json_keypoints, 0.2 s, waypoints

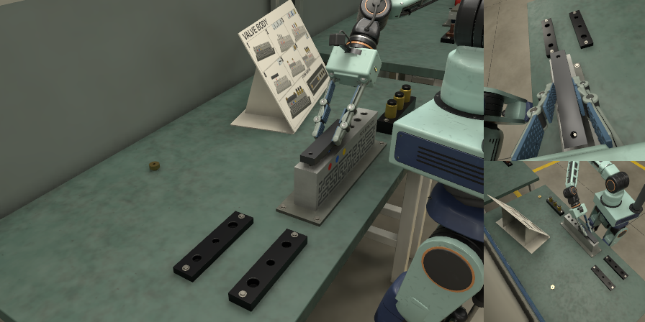R 266 114 978, -16 70 -70, 98 22 -1, 32. Base. Camera -246 796 1410, 65 -56 -51, -67 -74 -5
{"arm": {"points": [285.8, 30.0, 1061.0, 241.3, 108.4, 977.7, 291.5, 119.7, 977.4]}, "base": [0.0, 0.0, 0.000]}

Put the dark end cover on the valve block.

{"arm": {"points": [285.5, 29.8, 1055.3, 246.3, 109.6, 972.2, 286.2, 118.5, 971.9]}}
